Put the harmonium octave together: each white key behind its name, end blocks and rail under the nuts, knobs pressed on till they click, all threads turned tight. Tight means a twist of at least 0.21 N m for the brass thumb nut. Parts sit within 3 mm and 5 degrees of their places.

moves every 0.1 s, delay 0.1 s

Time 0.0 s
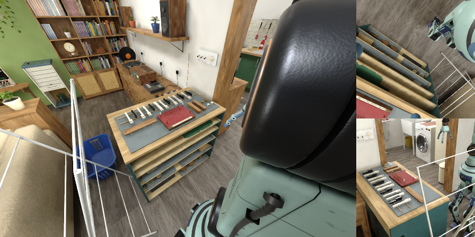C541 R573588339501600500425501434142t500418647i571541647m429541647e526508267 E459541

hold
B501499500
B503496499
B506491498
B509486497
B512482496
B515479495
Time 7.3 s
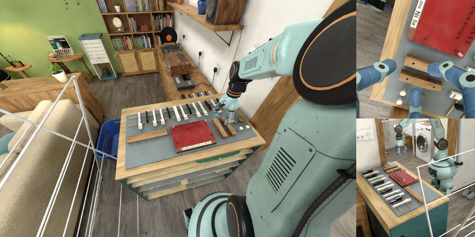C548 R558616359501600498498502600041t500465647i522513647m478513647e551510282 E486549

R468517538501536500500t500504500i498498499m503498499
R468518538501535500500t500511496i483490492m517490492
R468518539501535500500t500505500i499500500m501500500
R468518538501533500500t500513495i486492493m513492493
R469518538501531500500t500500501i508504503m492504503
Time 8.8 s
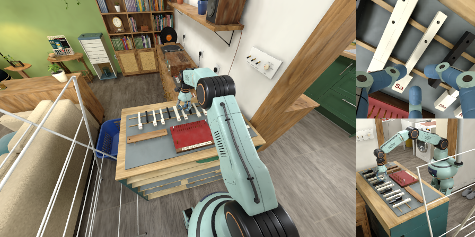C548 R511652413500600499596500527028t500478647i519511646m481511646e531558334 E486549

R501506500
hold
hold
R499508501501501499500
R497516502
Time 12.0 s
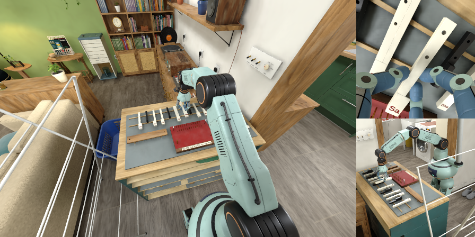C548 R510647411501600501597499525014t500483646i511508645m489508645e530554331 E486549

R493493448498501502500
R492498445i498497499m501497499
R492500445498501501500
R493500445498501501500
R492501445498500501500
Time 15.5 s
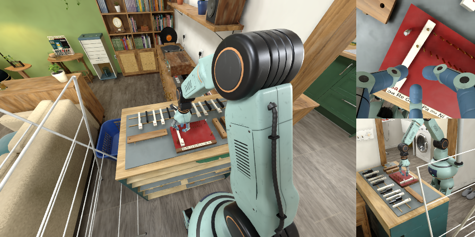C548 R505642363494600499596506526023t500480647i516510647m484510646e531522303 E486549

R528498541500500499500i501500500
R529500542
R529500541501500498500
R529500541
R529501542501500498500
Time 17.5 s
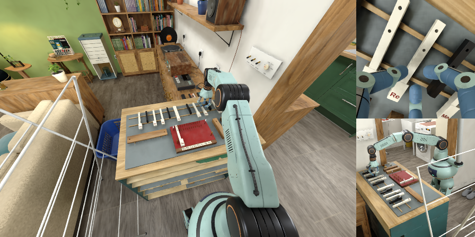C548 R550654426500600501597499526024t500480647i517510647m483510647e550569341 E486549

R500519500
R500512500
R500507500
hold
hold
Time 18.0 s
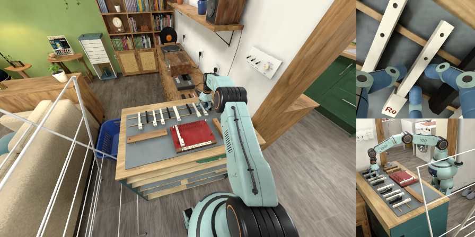C548 R550661426500600501597499526028t500478647i519511647m481511647e550573342 E486549

hold
Rt500505500i495497500m504498500
hold
Rt500505500m504497500
Rt500505500i495497500m504497500
Rt500501500i495497500m505497500
Rt500500499i495496499m500500499
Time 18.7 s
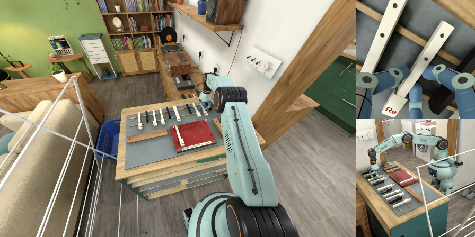C548 R550661426500600501597499526019t500483647i515509647m485509647e550573342 E486549

Ri494496499m499500499
Rt500504499i497498499m503498499
Rt500508497i495496496m508495497
Rm507495497
Ri496495497m505496498
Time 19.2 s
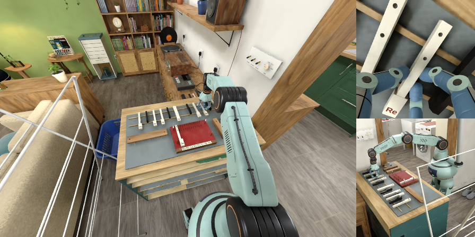C548 R550661426500600501597499526014t500482647i510508647m488508646e550573342 E486549

Rt500506498i498495498m502496499
hold
hold
R500485500
R499470499
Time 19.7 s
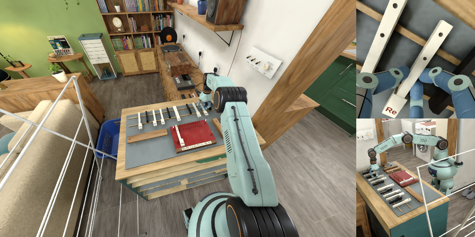C548 R550661426500600501597499526012t500482647i510507646m490508646e550573342 E486549

R495460493m501495498
R490458484t500507497i499495499
R482469471
R475485460499501501500i496496498m504497498
R472495455
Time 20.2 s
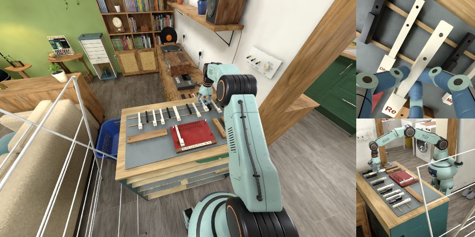C548 R546644421500600502596499526013t500482647i510507646m490507646e547555334 E486549

R471499455499500501500
R471500455498500501500
R471500455498501502500
R471500455
R472500455499500501500m502495498
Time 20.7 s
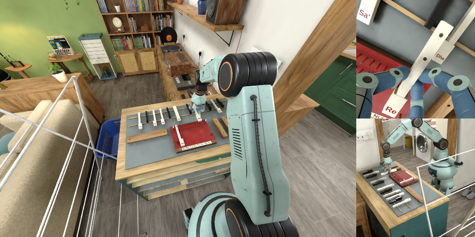C548 R529642394498600500597502525012t500483647i509507646m491508646e541534319 E486549

R472500455499500501500
R472500456
R472502457499500501500m503497498
R473505459
R482515472
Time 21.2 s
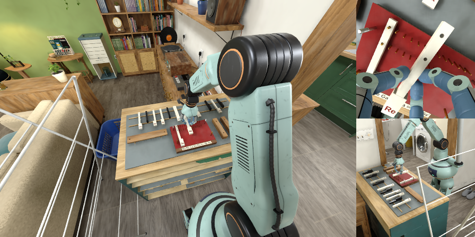C548 R513642370496600500597503525011t500483647i509507646m491507645e535523306 E486549

R492523487
R498517496
hold
hold
hold
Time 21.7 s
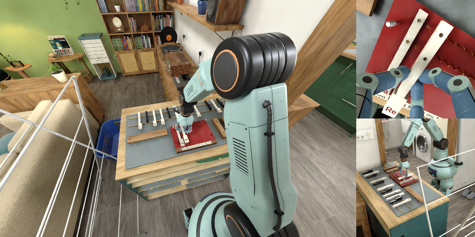C548 R508649361496600499597504525011t500483647i509507646m491508645e532524305 E486549

hold
R501501501499500502500
R501503501499500504500
R501506500500500503500
R501508499502500501500
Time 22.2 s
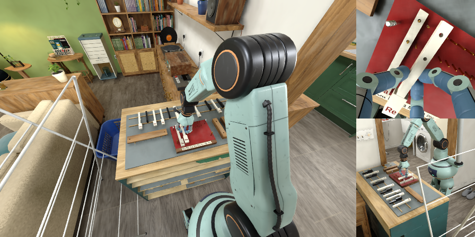C548 R508650362493600498597507525011t500483647i509507646m491508645e532524306 E486549

R500508499
R500507499502500500500
R500507500
R500506500
R500504500m502496499
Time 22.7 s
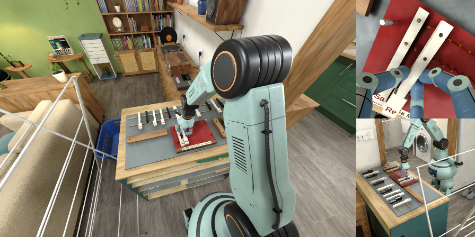C548 R509654362492600501596507525011t500483647i509507646m491508645e532525307 E486549

hold
hold
hold
Rt500503499i498498499m501498499
Rt500501500i499500500m500500499
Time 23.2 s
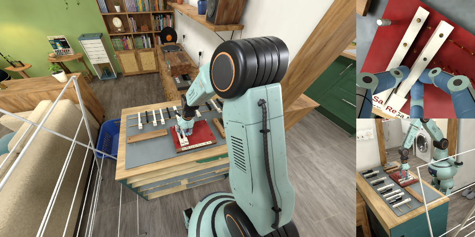C548 R509655362492600501596507525011t500483647i509507646m491508646e532525308 E486549

Rt500498500i502501500m498501500
Rt500496500i504502500m496502500
Rt500496499i505502500m496502500
Ri505502500m496502500
Rt500501499i505501500m496501500
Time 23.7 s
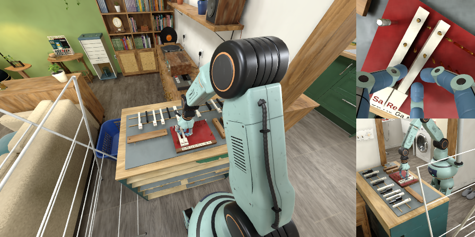C548 R509655362492600501596507525020t500478647i512510646m488510645e532525308 E486549

Rt500502500m496500501
R500493500
R500481500t500501500
R496471504
R489467512
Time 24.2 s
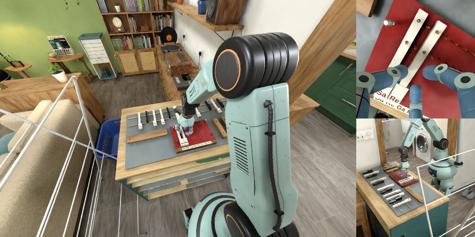C548 R508649362492600502596507525024t500480647i516510646m484510646e533524305 E486549

R480474522500499499500i501500500m499500500
R472487531
R467498536500500498500
R467501538500500497500
R466501538500500498500
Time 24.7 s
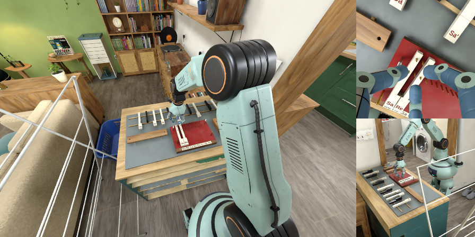C548 R495641376495600501597505526024t500480647i517510646m483510646e528527308 E486549

R466500537500500498500
R467500536500500498500
R467501537501500498500
R468508535501500498500
R473520531
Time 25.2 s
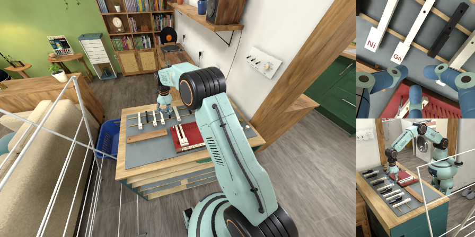C548 R479641394499600500597501526024t500480647i517510646m483510646e516546322 E486549

R480528523
R491528511501500500500
R497521503
R500510501
hold
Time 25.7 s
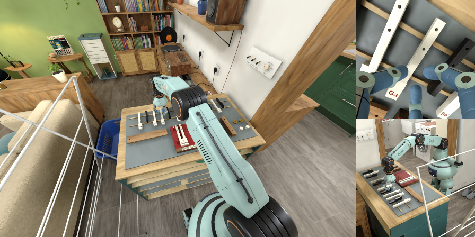C548 R470654404501600501597499526024t500480647i517510646m483510646e509566330 E486549

hold
hold
R499510499t500498500i502501500m498501500
R499519499
R500518499
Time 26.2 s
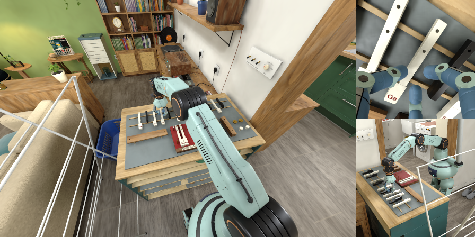C548 R470655404501600501597499526025t500480647i518511646m482510646e509567330 E486549

R500512500
R500506500
R500502500
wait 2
Rt500505500i497498500m504498500
hold
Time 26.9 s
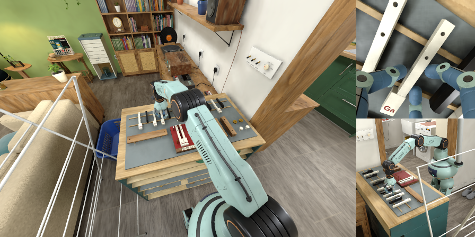C548 R470661404501600501597499526028t500478647i519511646m481511646e509570331 E486549

Rt500505500i497498500m504498500
Rt500505500i496498500m504497500
Rt500501500i496498500m504497500
Ri496497500m499500500
Rt500499499i496496500m499500499
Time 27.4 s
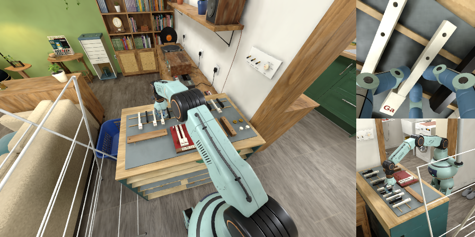C548 R470661404501600501597499526019t500483647i515510647m486509647e509570331 E486549

Ri495496499
Ri495496500
Rt500505498i497498498m504497498
Rt500508498i496497497m506496498
Ri497497497
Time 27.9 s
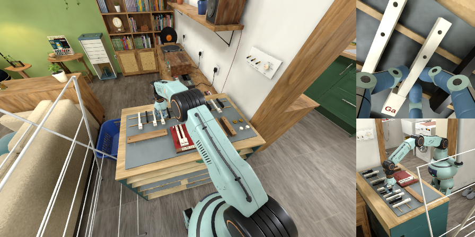C548 R470661404501600501597499526017t500481647i511507647m485509646e509570331 E486549

Rt500506498m503497499
Rt500505498i498495498
Rm501497499
hold
hold
R500487500
